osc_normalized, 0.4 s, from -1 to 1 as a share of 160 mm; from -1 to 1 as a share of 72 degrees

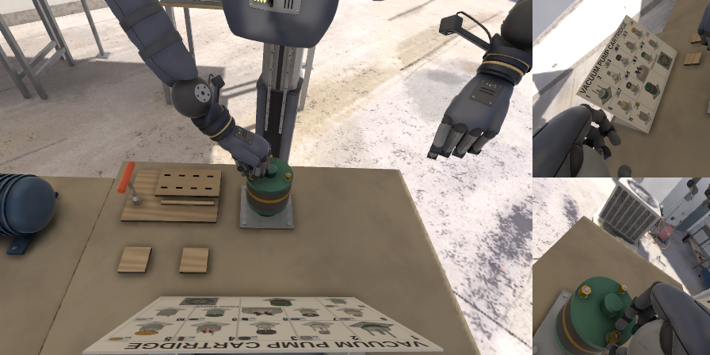R 430 39 999, 0 3 -100, -11 99 3, 9, tips 15 30 125, 15 64 125, 6 43 73, -9 40 66, -21 39 59. L 418 371 1150, 1 -1 -100, -91 42 -1, 15, tips 17 -26 106, 17 -68 108, 7 -44 74, -10 -40 66, -21 -39 59. Base. Camera 865 143 1490, -65 -11 -75, -23 97 6

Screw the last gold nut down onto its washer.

[-0.012, -0.002, 0.000, 0.002, 0.003, 0.528, 0.82, 0.000, 0.000, 0.000, 0.000, 0.000, 0.000, 0.002, 0.002, 0.006, 0.000, 0.006, 0.006, -0.001, 0.000, 0.006, 0.000, 0.000, 0.000, 0.000, 0.000, 0.000, 0.68, 0.000, 0.000, 0.000, 0.000, 0.000, 0.000, 0.000, 0.000, 0.000, 0.000, 0.000, 0.000, 0.000, 0.000, 0.000, 0.000, 0.000, 0.000]
